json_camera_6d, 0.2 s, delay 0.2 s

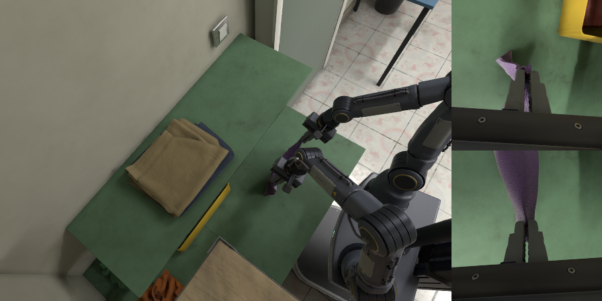R 309 -45 1158, -34 40 85, -77 -64 -1, 3. L 187 113 1103, -31 40 86, -81 -59 -2, 5. Base. Camera 2070, -10 -39 -91
{"right": {"position": [0.309, -0.045, 1.158], "rotation": [-0.537, 0.659, -0.527, -0.771, -0.636, -0.011], "gripper": 0.003}, "left": {"position": [0.187, 0.113, 1.103], "rotation": [-0.500, 0.705, -0.503, -0.809, -0.588, -0.020], "gripper": 0.005}, "base": [0.000, 0.000, 0.000]}

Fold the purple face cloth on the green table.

{"right": {"position": [0.331, -0.026, 1.172], "rotation": [-0.549, 0.648, -0.529, -0.778, -0.627, 0.040], "gripper": 0.001}, "left": {"position": [0.208, 0.133, 1.117], "rotation": [-0.509, 0.701, -0.500, -0.815, -0.578, 0.019], "gripper": 0.006}, "base": [0.000, 0.000, 0.000]}
